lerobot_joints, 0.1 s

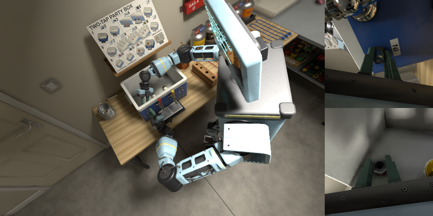R joints 85 20 -79 63 108 -60 -112, 578 -13 160, 0 67 -74, -59 -60 -55, 26. L joints 82 35 -113 100 -63 -41 -164, 529 30 158, 72 -69 -2, 34 38 -86, 20. Torso joints 496. Base. Camera 199 438 1079, 24 -42 -87, -96 -21 -16
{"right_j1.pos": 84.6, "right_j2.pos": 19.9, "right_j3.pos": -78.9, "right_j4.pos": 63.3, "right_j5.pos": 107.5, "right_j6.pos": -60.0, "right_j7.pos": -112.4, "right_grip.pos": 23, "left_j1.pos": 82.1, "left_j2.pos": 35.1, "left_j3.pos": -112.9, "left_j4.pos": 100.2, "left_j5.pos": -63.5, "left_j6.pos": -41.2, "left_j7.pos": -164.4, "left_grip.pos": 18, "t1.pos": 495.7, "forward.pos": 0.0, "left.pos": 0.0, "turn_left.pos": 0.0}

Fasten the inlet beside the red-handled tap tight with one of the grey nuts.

{"right_j1.pos": 84.7, "right_j2.pos": 19.7, "right_j3.pos": -79.2, "right_j4.pos": 63.3, "right_j5.pos": 107.1, "right_j6.pos": -59.8, "right_j7.pos": -112.3, "right_grip.pos": 0, "left_j1.pos": 82.1, "left_j2.pos": 35.1, "left_j3.pos": -112.8, "left_j4.pos": 100.2, "left_j5.pos": -63.5, "left_j6.pos": -41.2, "left_j7.pos": -164.4, "left_grip.pos": 32, "t1.pos": 495.6, "forward.pos": -0.1, "left.pos": -0.1, "turn_left.pos": 0.0}
